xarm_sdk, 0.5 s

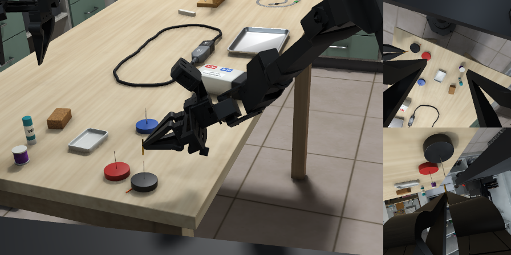R 354 -9 889, -19 90 -40, -98 -19 3, 2. L 301 175 1068, -4 -3 -100, 0 100 -3, 66. Camera -465 -301 1393, 85 22 -48, 22 -97 -5
right.set_servo_cartesian([353.8, -8.5, 888.8, 176.4, 66.5, -82.2])
right.set_gripper_position(28)
left.set_servo_cartesian([300.9, 175.1, 1067.8, -178.0, -2.0, 180.0])
left.set_gripper_position(850)

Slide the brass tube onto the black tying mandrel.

right.set_servo_cartesian([352.2, -9.1, 885.7, 176.1, 66.2, -82.6])
right.set_gripper_position(0)
left.set_servo_cartesian([300.9, 175.1, 1067.9, -178.0, -2.0, 180.0])
